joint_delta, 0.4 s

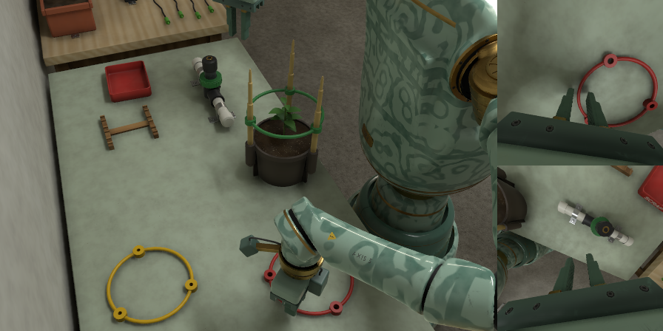R joints 112 69 -97 128 -120 111 -26, 388 -293 207, 0 0 -100, 75 -66 0, 24. L joints 74 70 -89 119 97 -89 38, 394 322 32, 0 0 -100, -65 -76 1, 24. Torso joints 283. Base. Camera 546 719 793, -12 -69 -71, -98 18 0

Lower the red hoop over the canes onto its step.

L483487497479478520494500 B500500500
